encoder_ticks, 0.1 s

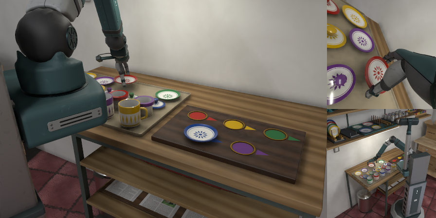R joints -46 52 99 -10 -14, 487 447 53, 14 -6 -99, 55 83 3, 96, tips 17 -11 123, 22 106 122, 3 106 123. Torso joints 734. Base. Camera -105 -607 484, 55 71 -44, 79 -61 0
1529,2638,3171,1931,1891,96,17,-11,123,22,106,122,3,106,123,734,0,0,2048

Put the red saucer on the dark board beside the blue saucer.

1567,2587,3250,1904,1892,88,17,-3,125,22,101,124,4,100,124,734,0,0,2048
